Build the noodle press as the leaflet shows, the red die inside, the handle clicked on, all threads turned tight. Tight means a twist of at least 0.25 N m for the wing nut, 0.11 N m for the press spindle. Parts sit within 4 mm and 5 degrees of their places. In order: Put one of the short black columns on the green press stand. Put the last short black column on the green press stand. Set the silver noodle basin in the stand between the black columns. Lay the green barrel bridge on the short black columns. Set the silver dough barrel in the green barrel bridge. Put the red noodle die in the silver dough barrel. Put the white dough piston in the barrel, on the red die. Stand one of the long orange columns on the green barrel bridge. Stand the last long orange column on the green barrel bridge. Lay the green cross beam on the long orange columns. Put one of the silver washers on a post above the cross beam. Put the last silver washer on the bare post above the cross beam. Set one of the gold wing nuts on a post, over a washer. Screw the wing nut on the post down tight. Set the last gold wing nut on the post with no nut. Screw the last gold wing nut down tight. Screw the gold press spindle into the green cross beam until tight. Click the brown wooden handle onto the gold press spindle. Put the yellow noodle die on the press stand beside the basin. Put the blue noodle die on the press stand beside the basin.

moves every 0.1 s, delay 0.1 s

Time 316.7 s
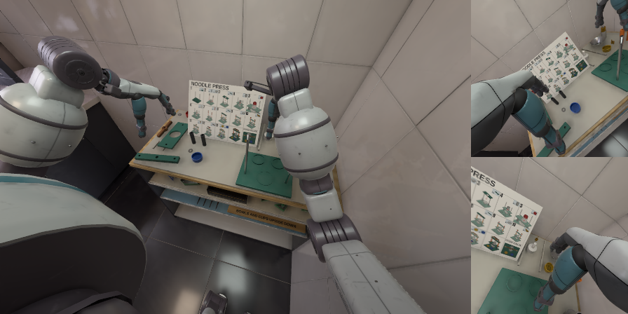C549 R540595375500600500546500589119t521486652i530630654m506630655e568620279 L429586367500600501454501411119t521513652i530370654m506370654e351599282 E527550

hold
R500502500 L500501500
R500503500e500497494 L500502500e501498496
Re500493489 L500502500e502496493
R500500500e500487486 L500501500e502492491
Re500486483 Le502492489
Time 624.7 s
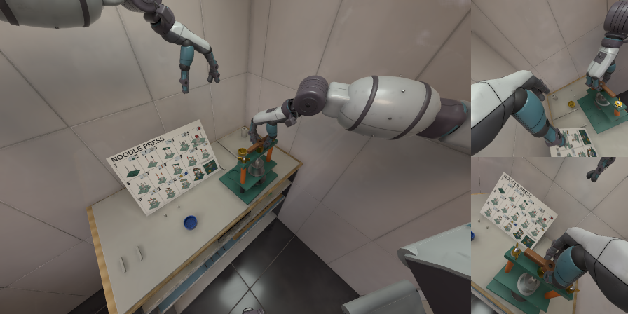C545 R526602373498600501424498565020t519539653i534580654m508578653e651548305 L473551391499600500428500430114t523510653i532370654m508380655e378488289 E485546

hold
Lm500496500
hold
Rt503518495i498491498m499491497 L502506500500499499500t500494502i500503501m500503500
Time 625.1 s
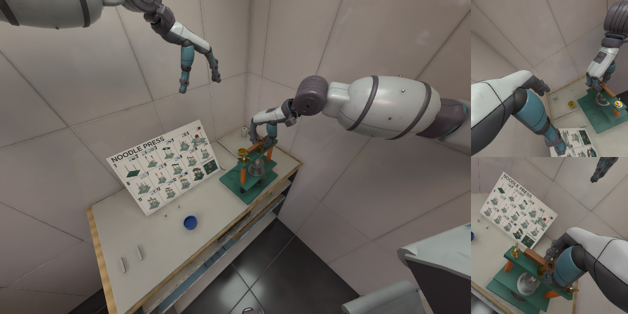C545 R526602373498600501424498565020t519539653i535580654m510578653e651548305 L473551391499600500428500430119t522514652i534370654m509370655e378488289 E485546

Rt501500500i500499500m500499500 L504517502501497499500t500490502i500507501m500507500
Rt500499500i500501500m500501500 L507531504502494499500t500488501i500510501m500510500e503502504
L509543507504492498500t500489500i500510500m500511500e508498506
Rt500500499i500500499m500500499 L512550510504491497500i500509499m500511500e513498510
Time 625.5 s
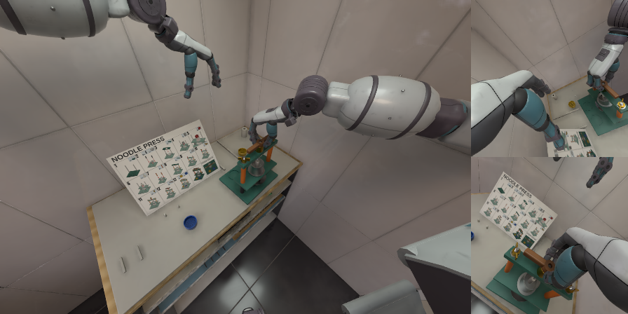C545 R526602373498600501424498565024t519537653i535582655m509581654e651548305 L475560393501600501433502426104t522504653i533380655m509379654e379489291 E485546

R501499499t500499500i500500499 L513554512504490497500i500510499m500511500
R500493500t500495500i500504500m500503500 L514555513503490496500t500513498i500510500m500511500
R500484500t501490501i499508500m500509500 L515555515502490496500i500505500m500505500e517516522
R500474500t502491500i498509500m500511500 L515554517501490495500i500506500m500505500e515527525
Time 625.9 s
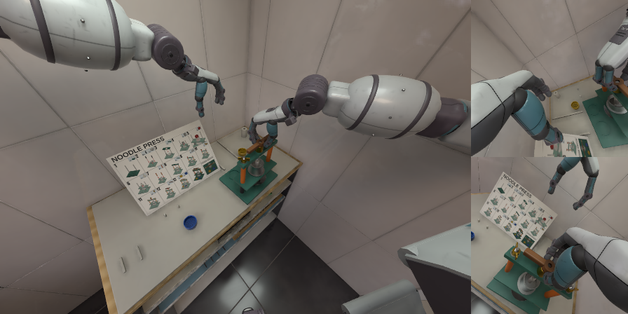C545 R526600373498600501424498565029t519535653i535585655m510583654e650548305 L480582398506600506444508418092t522505654i533392655m509393655e386491298 E485546

R500467500t502494500i499504500m500506500 L515554519501490495500t500494501i500501500m500501500e509542527
R500458501i500499500m500500501 L515554521500489495500t500479502i500506500m500506499
R500450501i500497500e498486504 L515555521499489495500t500498500i500501500m500502500
R500443501500499501500e497483504 L515551523499489495500t500502498
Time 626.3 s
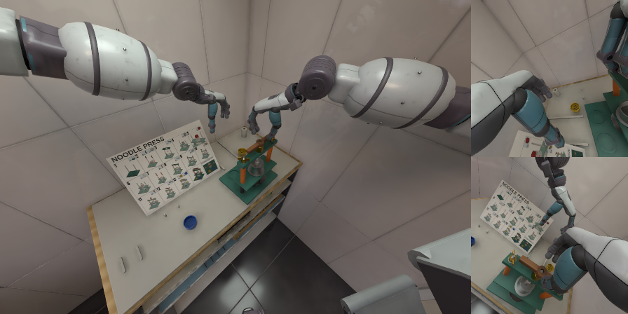C545 R527586373498600501424498565043t521527653i534590655m510591654e650543306 L487604405512599505457510410079t522497655i533397654m509397654e392508309 E485546

R501444500e496483505 L515551523499488495500t500503498
R500454499499500500500 L516555522498488496500t500495499
R499464500 L515553524497488496500t500491500
R498478500 L514551525497488496500t500490500e522555516
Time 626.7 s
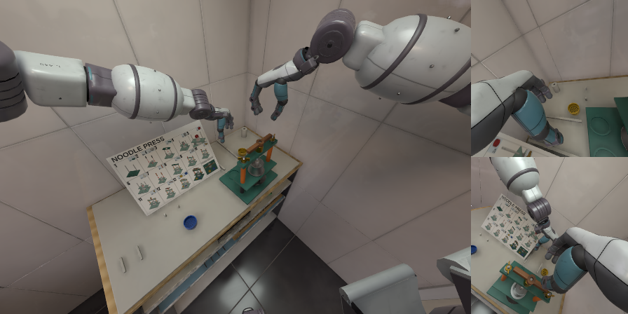C545 R527564373498600501424497565042t521527653i534589655m509590655e648538309 L494624414517598504472509404081t522498653i533397654m509397654e400526318 E485546

R499491500 L513553525497488496500t500494500e522560513
L513552524497488496500t500494500
L512549524496489496500t500490500i500505500m500504499
L511540521497491497500t501479499i500511500m500510499
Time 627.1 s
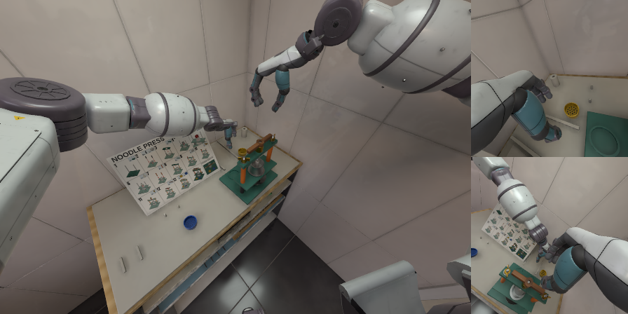C545 R526561373498600501424498565042t521527653i534589655m509590655e648537309 L500645423523597500489503401072t522489653i533397654m509397654e411548322 E485546

L508531516498493498500t500499500i501500500m500499500e525526506
L505519510499495498500t499506500i500495500
L501508505
L499501502501499500500
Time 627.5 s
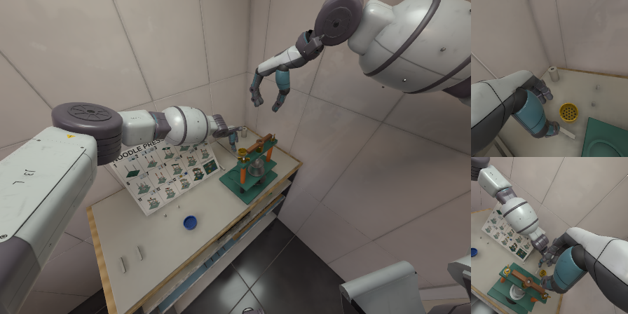C545 R526561373498600501424498565042t521527653i534589655m509590655e648537309 L503656428526596498497499400066t522484653i534398655m509398654e418556324 E485546

Lt500502500
hold
hold
hold
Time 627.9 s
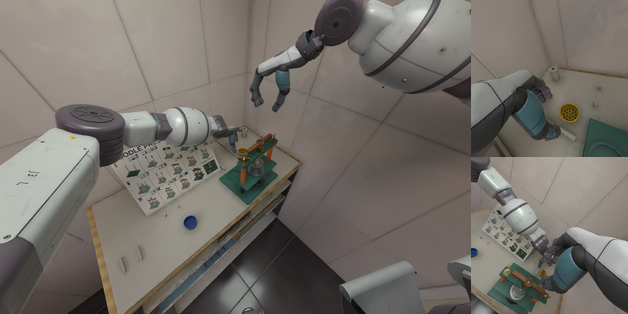C545 R526561373498600501424498565042t521527653i534589655m509590655e648537309 L503656429526597499498500400070t521487653i533397654m509397654e418556324 E485546

R500500501 L501500501
R500500501
hold
hold
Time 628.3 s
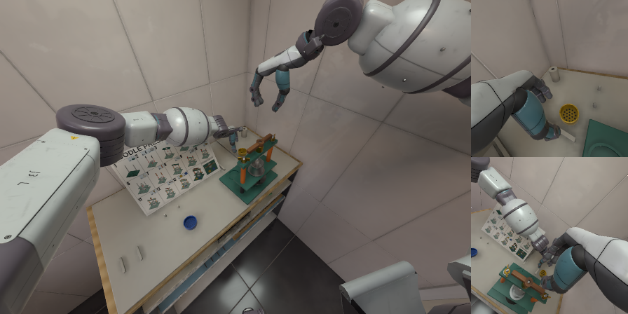C545 R526561373498600501424498565042t521527653i534589655m509590655e648537309 L503656429526597499498500400070t521487653i533397654m509397654e418556324 E485546

L509505499
L517510498
L524515497
L523515498e520510503
L518516499
